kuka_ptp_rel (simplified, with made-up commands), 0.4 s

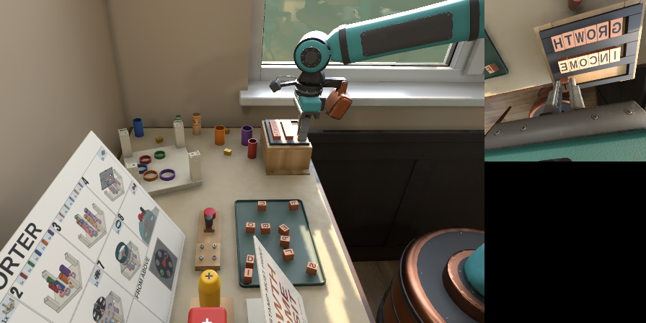R joints 21 4 105 0 71 159, 640 -226 107, 0 0 -100, -1 -100 0, 14. Camera 871 588 572, -7 -82 -56, -100 6 3

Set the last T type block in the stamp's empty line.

PTP_REL {A1 -0.09, A2 0.13, A3 0.06, A4 0.02, A5 -0.11, A6 0.08}
GRIP(23.8)
